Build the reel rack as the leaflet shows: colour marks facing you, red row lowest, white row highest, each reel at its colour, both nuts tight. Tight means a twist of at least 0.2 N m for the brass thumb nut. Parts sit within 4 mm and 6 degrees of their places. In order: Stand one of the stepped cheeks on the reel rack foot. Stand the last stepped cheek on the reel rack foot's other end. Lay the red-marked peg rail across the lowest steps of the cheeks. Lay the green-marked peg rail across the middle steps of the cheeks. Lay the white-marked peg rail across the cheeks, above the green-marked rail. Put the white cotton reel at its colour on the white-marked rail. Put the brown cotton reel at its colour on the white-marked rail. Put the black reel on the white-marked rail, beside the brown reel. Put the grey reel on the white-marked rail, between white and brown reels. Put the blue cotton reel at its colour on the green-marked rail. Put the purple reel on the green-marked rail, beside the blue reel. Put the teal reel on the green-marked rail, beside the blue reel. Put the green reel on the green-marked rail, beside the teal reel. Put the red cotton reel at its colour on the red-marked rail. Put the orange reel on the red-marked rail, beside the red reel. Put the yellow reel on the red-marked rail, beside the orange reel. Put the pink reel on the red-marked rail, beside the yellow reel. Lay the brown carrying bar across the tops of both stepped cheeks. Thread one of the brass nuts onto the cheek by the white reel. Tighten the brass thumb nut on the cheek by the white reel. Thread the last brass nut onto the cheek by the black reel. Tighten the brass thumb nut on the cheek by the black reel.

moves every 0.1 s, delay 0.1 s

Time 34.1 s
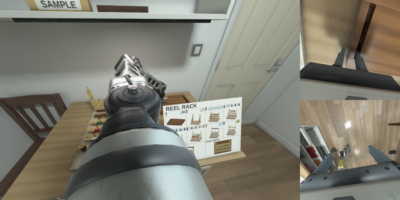C538 R603580166500600500519500402110e557530111 L516638398499600509598499519030e476539354 E580537

L500501504
L500500505
hold
hold
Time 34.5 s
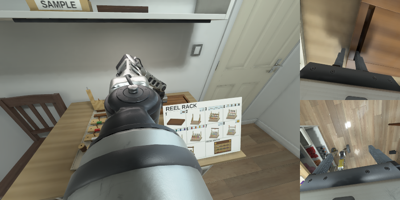C538 R603580166500600500519500402110e557530111 L516639400499600508598500518030e477539355 E580537

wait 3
L501498500500500500504
L500488500
L502477501500499499500
L501474502500497499500
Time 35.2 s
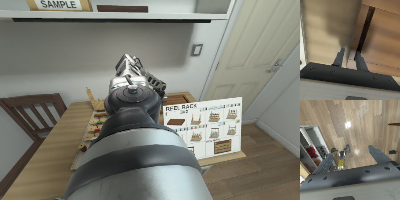C538 R603579166500600500519500402110e557530111 L515637399498600508598500518034e476538354 E580537

L500478503500494500500
L497484506499489500500
L496487509499485500500
L495488510499483500500
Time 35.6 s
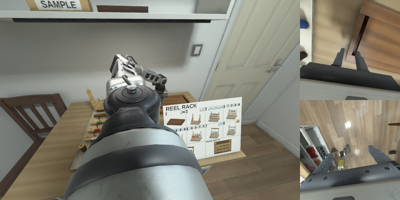C538 R603580166500600500519500402110e557530111 L515627401498600507596500528034e471538353 E580537

L496488509499482500500
L496488510499481499500
L496488510499482499500
L496488510499482499500
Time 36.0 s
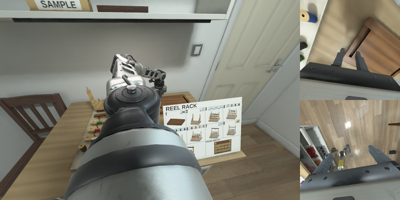C538 R603580166500600500519500402110e557530111 L513621406497600505583500556034e472538353 E580537

L496488510499482500500
L496488510499482500500
L496488510499482499500
L497488510500482499500
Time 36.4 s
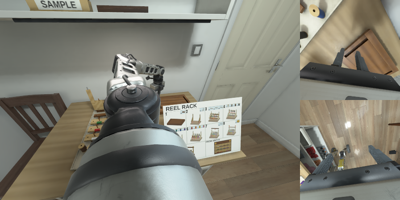C538 R603580166500600500519500402110e557530111 L511616410497600502565501576034e473537354 E580537

L497489509500483499500
L497491508499486499500
L497492507499489500500
L498495505500492500500
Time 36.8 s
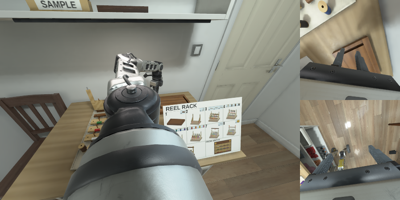C538 R603580166500600500519500402110e557530111 L510611414498600501547500588034e475537354 E580537

L499497502500495500500
hold
hold
hold
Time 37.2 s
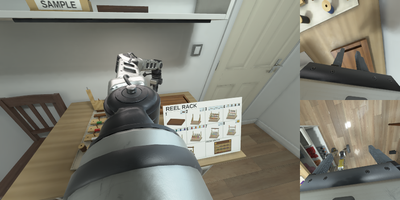C538 R603580166500600500519500402110e557530111 L509610415498600500539501592034e476537354 E580537

B501500505
B501500518
L499500501 B500500535
R500500501 B499500550
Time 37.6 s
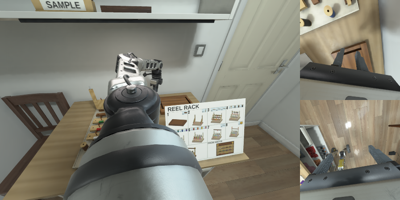C538 R603580166500600500519500402110e555530110 L509610415498600500539501592034e477537355 E580537

L498500501 B500500559
R500500501 L499500500 B500500561
B500500555
B500500543
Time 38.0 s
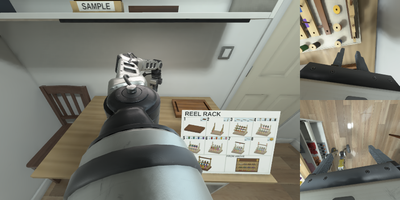C538 R603580167500600500519500402110e557530111 L509610415498600500539501592034e475537354 E580537

B500500526
R500500499 L502500500
R500500498 L503500499
hold
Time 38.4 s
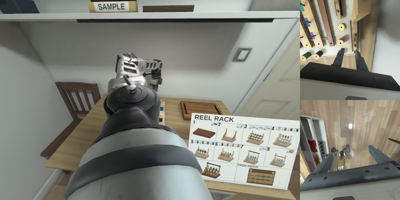C538 R603580167500600500519500402110e557530111 L509610415498600500539500592034e475537354 E580537

R500500500
hold
hold
hold
L500494501500498500500
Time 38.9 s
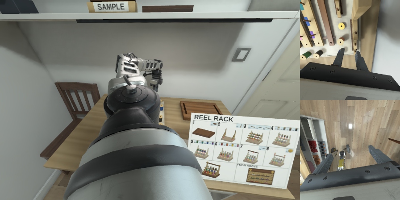C538 R603580166500600500519500402110e557530111 L509610415498600500539501592034e476537354 E580537

L499489503500495500500
L498495505500491499500
L498504507500487499500
L497508508500486499500
